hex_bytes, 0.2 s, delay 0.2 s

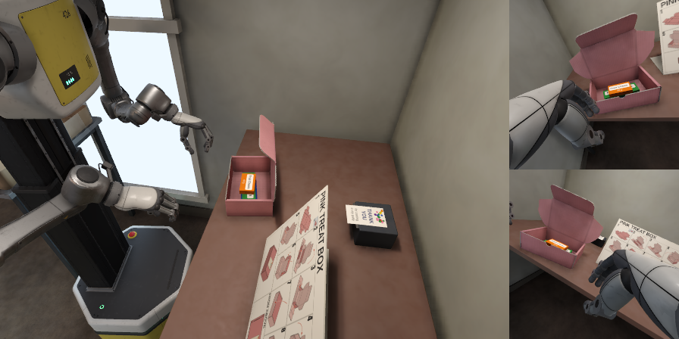R -275 652 575, 24 94 23, 97 -22 -8, 36, tips 14 24 134, 25 76 136, 7 77 135, -11 77 131. L -211 628 851, 12 96 -23, -96 6 -26, 36, tips 14 -24 134, 25 -76 135, 7 -77 135, -11 -76 132. Base. Camera 1551, -1 65 76, 100 1 0

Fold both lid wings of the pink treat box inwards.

7FDA6279A83789480FADB8037E080780682E80980081480680080080081060072D7EB89485ABE98067D67FC800816802800800800800800800800800800
